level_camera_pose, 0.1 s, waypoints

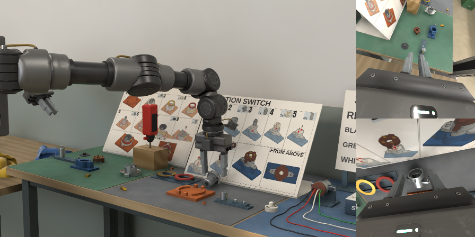R 117 445 1711, 4 100 5, 80 -1 -59, 60. L -491 322 2149, 63 64 -43, -56 0 -83, 16. Base. Camera 491, 0 16 99, 100 -1 0
R529611678504600505580499441060 L377580787563564457444500417016 B500500500

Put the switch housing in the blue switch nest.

R529616678504600505581500441060 B499500500
